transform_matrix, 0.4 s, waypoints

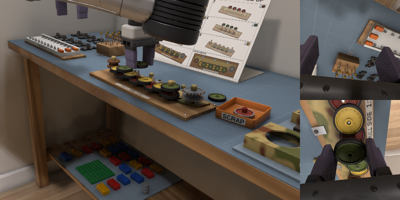R 400 -325 85, 1 0 -100, -98 20 -1, 49. L 448 17 180, 0 0 -100, 0 100 0, 94. Base. Camera -296 -889 323, 74 56 -37, 61 -79 4
right matrix: -0.202 -0.979 0.008 0.400 -0.979 0.202 -0.001 -0.325 0.000 -0.008 -1.000 0.085; gripper: 0.049
left matrix: -1.000 0.000 -0.002 0.448 0.000 1.000 0.000 0.017 0.002 0.000 -1.000 0.180; gripper: 0.094
base: 0.000 0.000 0.000

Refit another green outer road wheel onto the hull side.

right matrix: -0.203 -0.979 0.005 0.396 -0.979 0.203 0.001 -0.326 -0.002 -0.005 -1.000 0.081; gripper: 0.041
left matrix: -1.000 -0.001 0.000 0.448 -0.001 1.000 0.000 0.018 0.000 0.000 -1.000 0.180
